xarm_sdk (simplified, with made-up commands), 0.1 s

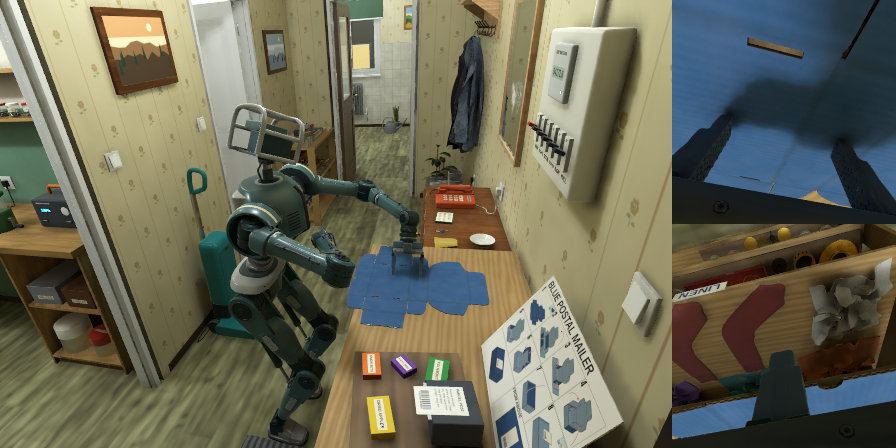R 298 -35 -6, 40 -1 -91, 1 100 0, 0. L 524 34 18, 0 -49 -87, 100 0 0, 90. Base. Camera 587 -1223 856, -23 87 -44, 97 22 -7
right.set_servo_cartesian([298.1, -35.2, -6.0, -179.8, 23.8, 179.8])
right.set_gripper_position(0)
left.set_servo_cartesian([523.6, 34.4, 18.0, 180.0, 29.4, 90.0])
left.set_gripper_position(694)
base.move(0.0, 0.0, 0.0)

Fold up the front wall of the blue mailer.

right.set_servo_cartesian([311.9, -35.6, -8.6, -179.9, 23.7, 179.8])
right.set_gripper_position(4)
left.set_servo_cartesian([523.1, 34.5, 7.2, 180.3, 28.8, 90.2])
left.set_gripper_position(696)
base.move(0.1, -0.1, 0.0)
